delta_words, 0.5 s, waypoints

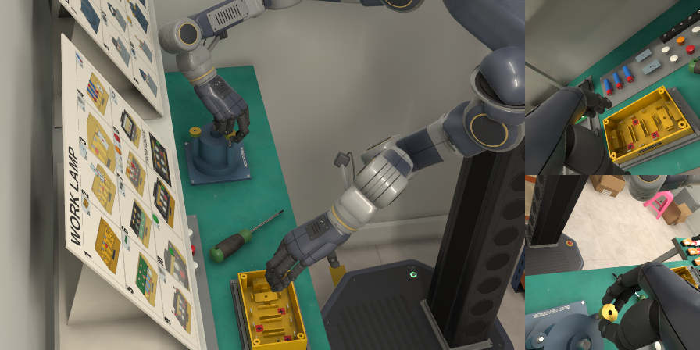R -32 1243 1384, 0 100 0, 82 0 -57, 16, tips 15 31 123, 24 62 125, 6 62 124, -9 41 57, -21 41 52. L 108 1207 986, 0 100 0, 96 0 27, 96, tips 15 12 123, 21 -106 124, 4 -106 125, -13 -107 122, -28 -104 102. Base. Camera 2146, 2 70 71, 100 -3 0

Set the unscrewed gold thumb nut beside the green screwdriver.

R right 3 down 5 near 26 cw 13 close 14t500510497i498491497m500497499r499502499l500501499 L right 0 B500500500
